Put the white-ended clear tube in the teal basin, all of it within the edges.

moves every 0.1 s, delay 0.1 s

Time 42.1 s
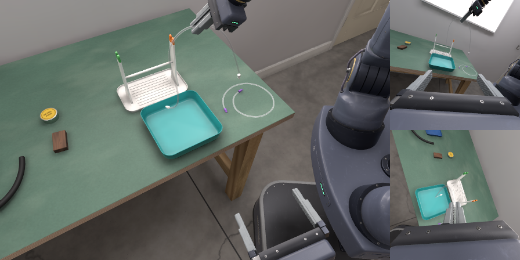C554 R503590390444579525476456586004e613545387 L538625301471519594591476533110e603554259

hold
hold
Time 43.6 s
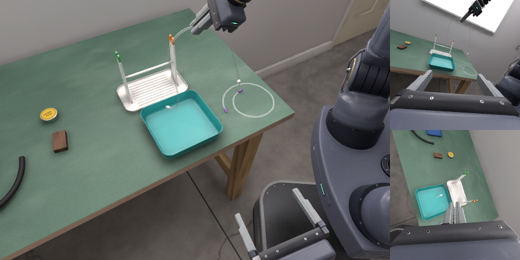C554 R502591390444579525476456586004e612546387 L538625301471519594591476533110e603554259

R479523492500501500500e478509478
R477525491500501500500e476512475
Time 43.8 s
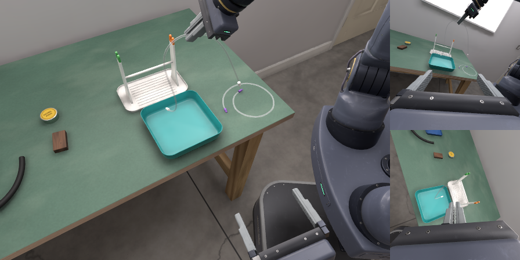C554 R498595388445579526477456587004e608547383 L538625301471519594591476533110e603554259

R476525490500502501500e474514477
R475525490500502501500e472517478
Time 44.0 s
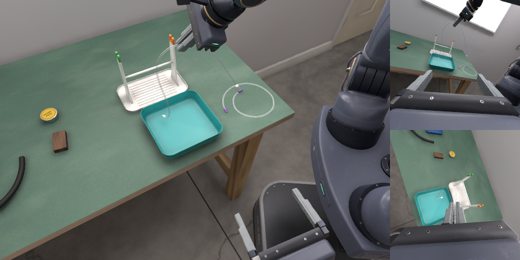C554 R493601386445579527478456587004e603549378 L538625300471519594591476533110e603554259

R474524490500502500500e472519479
R474525489500502500500e470522479
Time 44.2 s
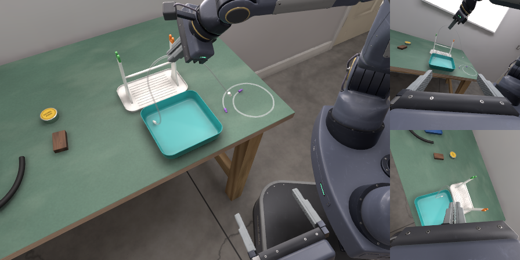C554 R487607383445579528480455587004e597553373 L538626300471519594591476533110e603554259

R474525489499502500500e472524480
R478526490e476522484
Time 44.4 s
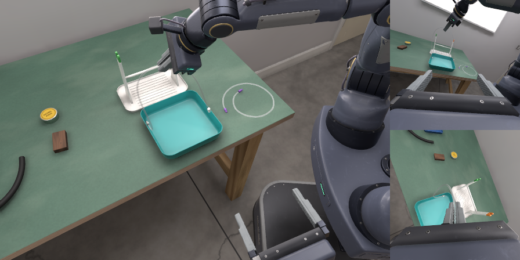C554 R481613381447579529481455587004e590558368 L538625300471519594591476533110e603554259

R483528490e480520487
R489532491499498500500e485518487
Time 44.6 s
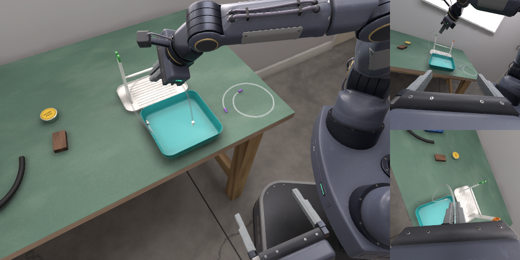C554 R475618378447580529482456588004e585563364 L538625300471519594591476533110e603554259

R494535493498495499500e490516487
R498534498498492499500e493509494
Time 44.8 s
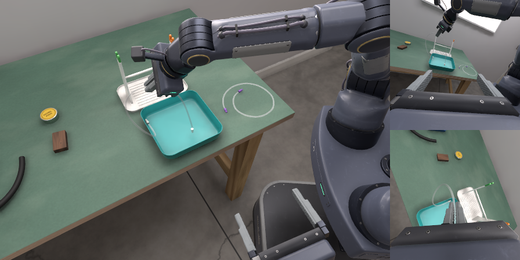C554 R472626376447580528481456588004e581567361 L538626300471519594591476533110e603554259

R501534502498489498500e493501506
R503535506497485498500e492495520
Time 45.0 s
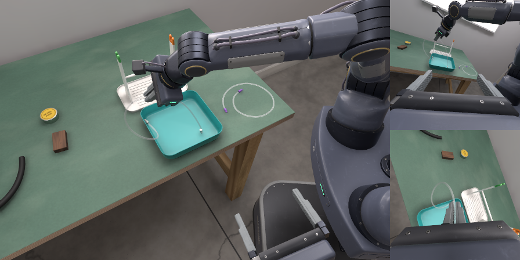C554 R472633375446581524475458587004e580569359 L538625300471519594591476533110e603554259

R505532509497483498500
R508531511497482497500
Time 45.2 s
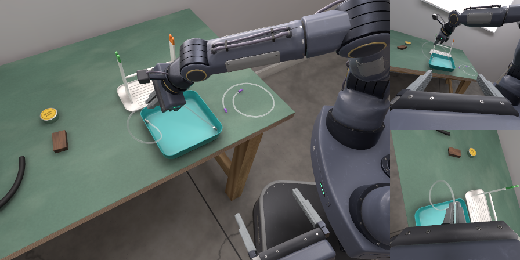C554 R472642376445582516465460585004e578568363 L538625300471519594591476533110e603554259

R509531513497482497500
R510529514497482497500
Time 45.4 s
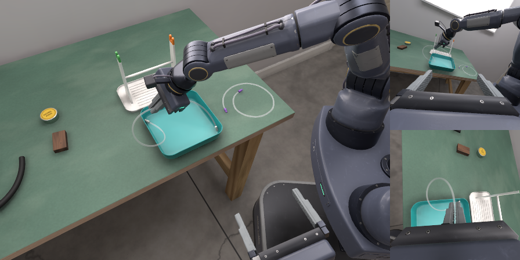C554 R473649378446584507453462580004e576566371 L538625300471518594591476533110e603554259

R511528515497482497500
R511527516498482498500
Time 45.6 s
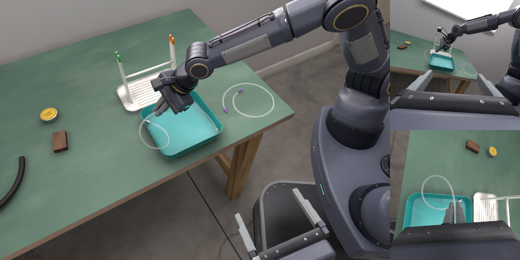C554 R475656381447585498441465573004e574566381 L538625300471519594591476533110e603554259

R512527516498483498500
R511524515499485498500
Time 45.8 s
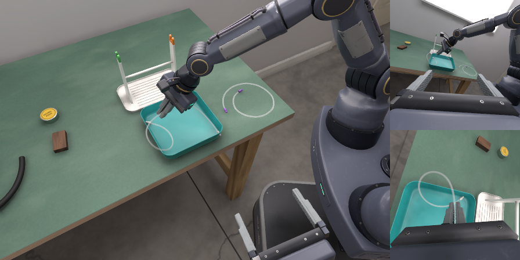C554 R477662385449586490431467565004e571566392 L538625300471519594591476533110e603554259

R510521514499486499500
R509517512499489499500
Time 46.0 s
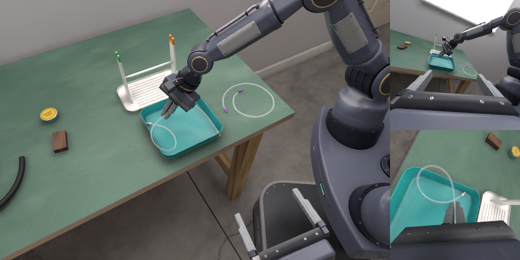C554 R480667388452586484424469557004e569568401 L538625301471519594591476533110e603554259

R507512509499492499500
R504506505
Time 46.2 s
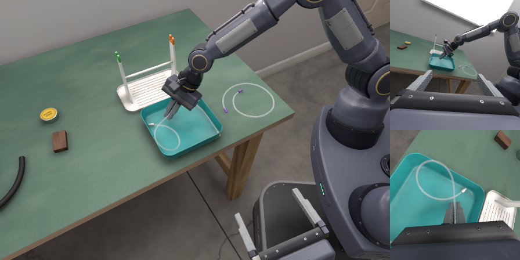C554 R481672391454586479419469550004e568570408 L538625301471519594591476533110e603554259

R502501502
hold
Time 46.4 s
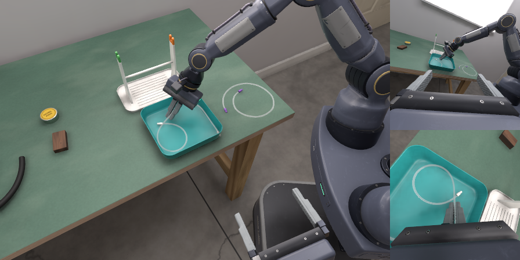C554 R482673392456587477417470547004e568571411 L538625301471519594591476533110e603554259

hold
hold
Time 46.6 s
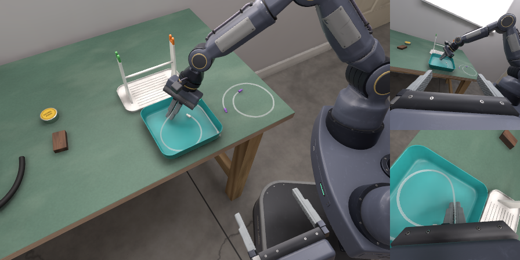C554 R482673392456587477417470547004e568571411 L538625301471519594591476533110e603554259

hold
R501500500500500500513
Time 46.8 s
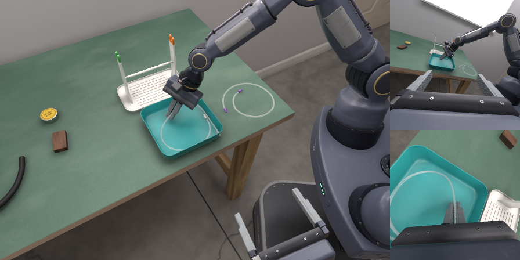C554 R482673392456587477417470547004e568571411 L538625301471519594591476533110e603554259

hold
hold
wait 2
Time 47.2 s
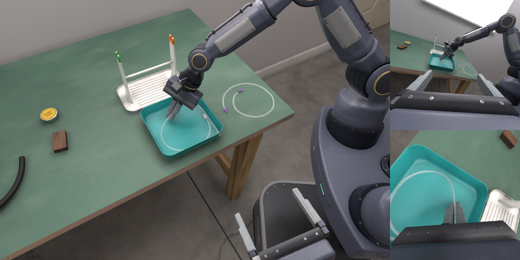C554 R482673392456587477417470547006e568571411 L538625301471519594591476533110e603554259

hold
R501498501
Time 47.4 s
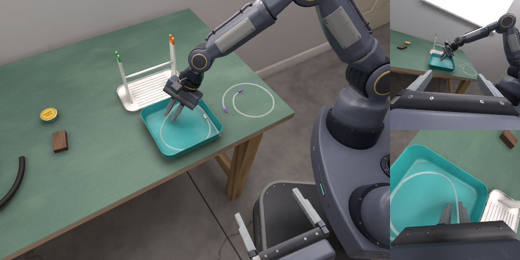C554 R482673392456587477417470547017e568571411 L538625301471519594591476533110e603554259

R502496501
R504492502500500500513
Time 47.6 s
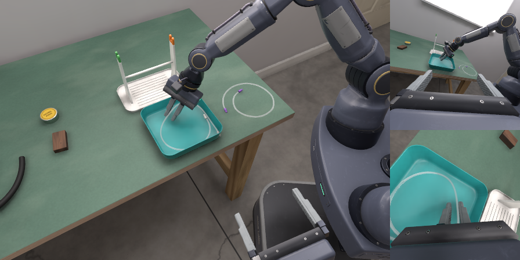C554 R482673392456587477417470547017e568571411 L538625301471519594591476533110e603554259

R508485504
R512478505500500500524
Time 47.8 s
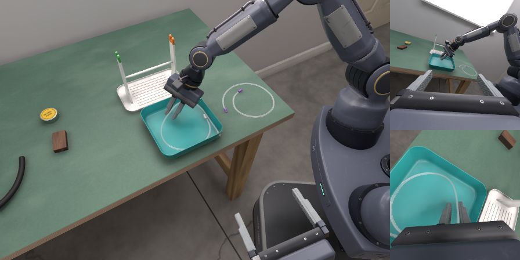C554 R483671393456587477417470547017e569570411 L538625301471519594591476533110e603554259

R516470505
R519462506500500500517
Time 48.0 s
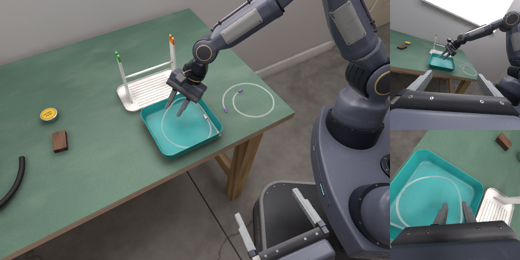C554 R486666394456587477417470547040e572567411 L538625301471519594591476533110e603554259

R521457506
R521455506500499500509
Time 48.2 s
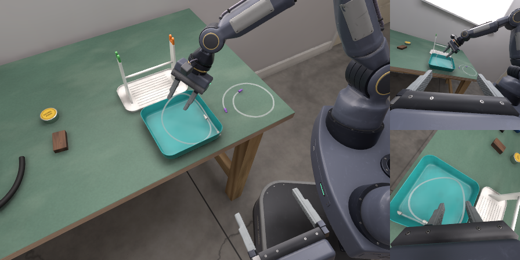C554 R490657395456587477417470547051e579562412 L538625301471519594591476533110e603554259

R520457505
R518463504
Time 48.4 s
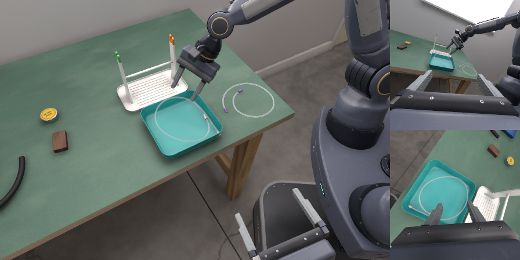C554 R495647396455586477417470547060e587557412 L538625301471519594591476533110e603554259

R513473503
R508483502
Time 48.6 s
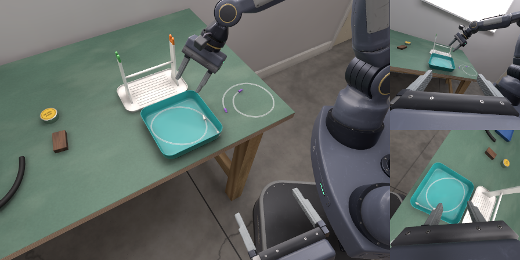C554 R498639397456586477417470546060e593553413 L538625301471519594591476533110e603554259

R504492501
hold
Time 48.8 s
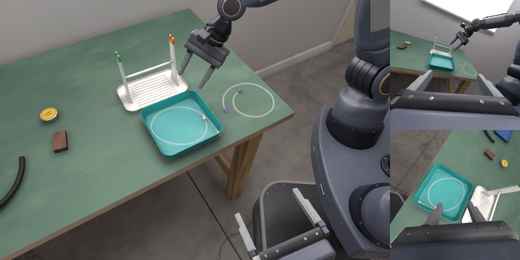C554 R500637397456587477417470546060e596552413 L538625301471519594591476533110e603554259

hold
hold
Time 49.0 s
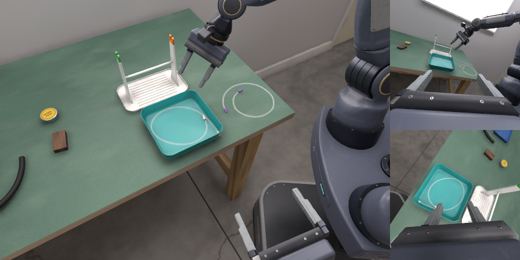C554 R500636397456587477417470546060e597552413 L538625301471519594591476533110e603554259

hold
hold
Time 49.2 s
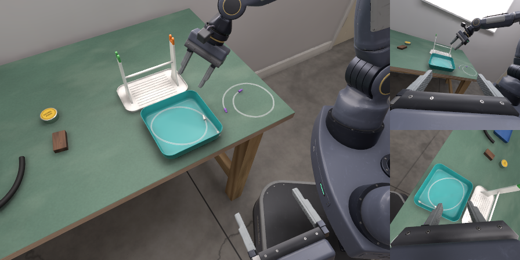C554 R500636397456587477417470546060e597552413 L538625301471519594591476533110e603554259

hold
hold
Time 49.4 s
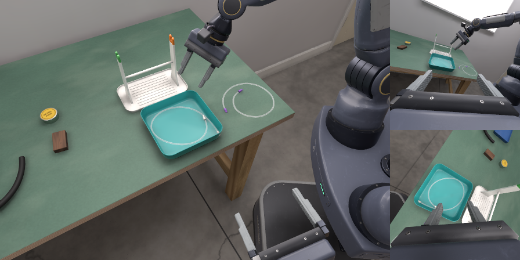C554 R500636397456587477417470546060e597552413 L538625301471519594591476533110e603554259

hold
hold
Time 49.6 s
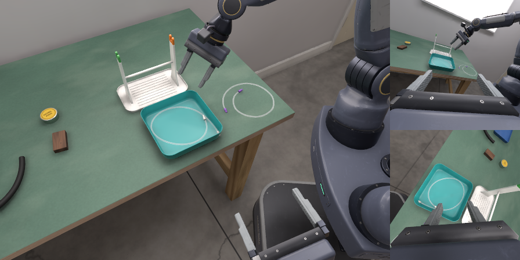C554 R500636397456587477417470546060e597552413 L538625301471519594591476533110e603554259

done
